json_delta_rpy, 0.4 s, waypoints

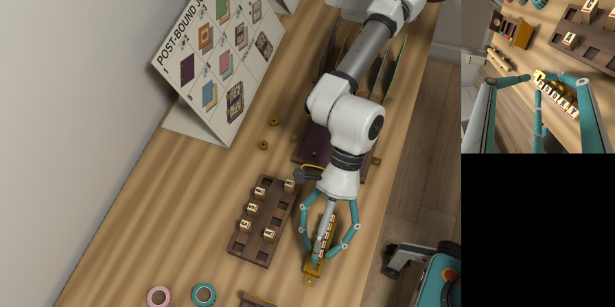R 429 212 54, -6 62 -79, 5 -78 -62, 37, tips 0 -25 200, 21 12 199, -21 12 199. Camera 374 518 966, 31 -41 -86, -87 -48 -8

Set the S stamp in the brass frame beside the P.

{"arm": {"position": {"x": -0.3, "y": 0.5, "z": 8.2}, "grip": 0.22, "thumb": {"thumb_x": 0.0, "thumb_y": -0.7, "thumb_z": 0.1}, "index": {"index_x": 0.8, "index_y": 0.6, "index_z": -0.1}, "middle": {"middle_x": -0.8, "middle_y": 0.8, "middle_z": -0.1}}}
